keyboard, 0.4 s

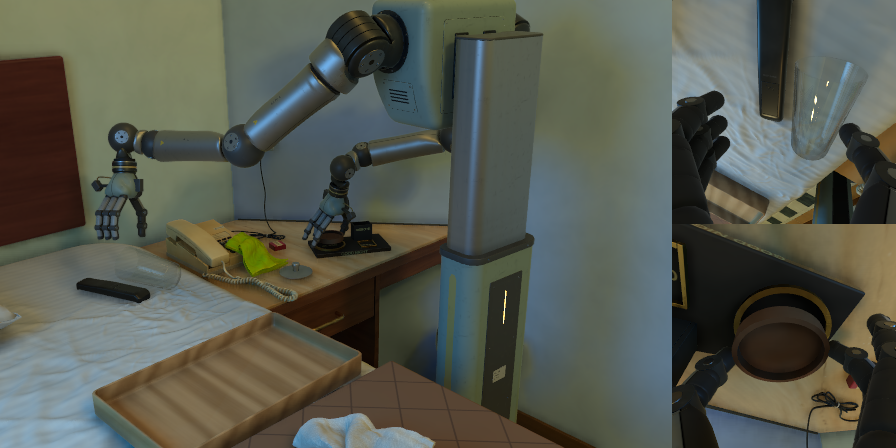R -25 757 2015, -18 97 19, -78 -2 -63, 79, tips 0 -52 145, 23 78 145, 0 45 147, -23 78 145. L -530 595 1609, -1 95 -30, 41 28 87, 102, tips 0 61 145, 23 -60 146, 0 -59 147, -23 -59 147. Base. Camera 809, 0 34 94, 100 1 0

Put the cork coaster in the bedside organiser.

R> f9 s3 x15
